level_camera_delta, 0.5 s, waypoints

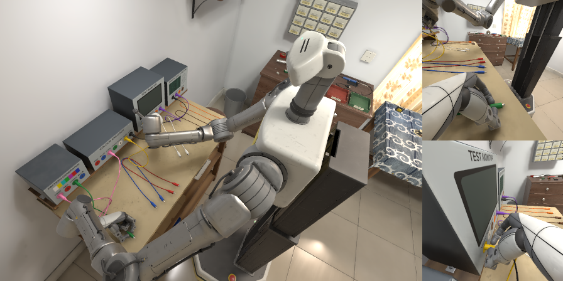R -234 864 811, -55 80 25, 51 8 86, 0, tips 18 40 123, 19 64 124, 7 48 68, -11 47 60. L -214 990 290, 52 78 -35, -53 -2 -85, 0, tips 18 -39 122, 19 -63 123, 7 -47 79, -11 -43 70. Base. Camera 1744, 10 76 64, 99 -13 0

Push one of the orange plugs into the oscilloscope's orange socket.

R545464497497481500506t499494499i500502500m499499511r500497510 L493444528498462504500t501489496i502510496m500500494r500500495 B500500500
